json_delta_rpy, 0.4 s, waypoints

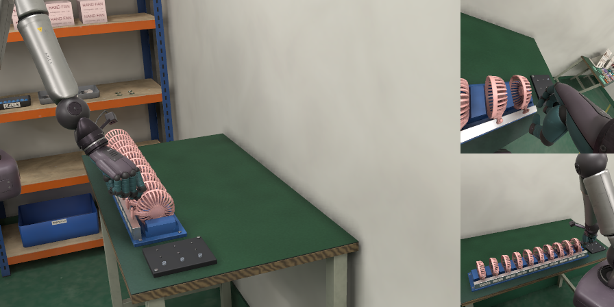R 328 -235 876, 0 3 -100, 42 -91 -3, 6, tips 17 32 106, 18 63 108, 7 43 74, -10 40 66, -21 39 59. Base. Camera -249 -1376 1408, 58 74 -32, 77 -63 -5

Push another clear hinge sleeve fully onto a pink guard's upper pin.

{"arm": {"position": {"x": -32.9, "y": -165.0, "z": -40.8}, "rotation": {"roll": -1.2, "pitch": -0.1, "yaw": -0.3}, "thumb": {"thumb_x": 0.0, "thumb_y": -0.1, "thumb_z": 0.0}, "index": {"index_x": 0.1, "index_y": 0.6, "index_z": -0.2}, "middle": {"middle_x": 0.0, "middle_y": 0.6, "middle_z": -0.4}, "ring": {"ring_x": 0.0, "ring_y": -0.1, "ring_z": -0.6}, "little": {"little_x": 0.4, "little_y": 0.2, "little_z": -0.2}}}
